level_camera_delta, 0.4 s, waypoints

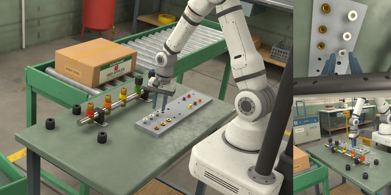R 151 805 1524, 0 100 0, -96 0 29, 30. Base. Camera 866, 6 45 89, 99 -12 0

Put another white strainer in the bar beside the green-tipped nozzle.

R499518500499500499500
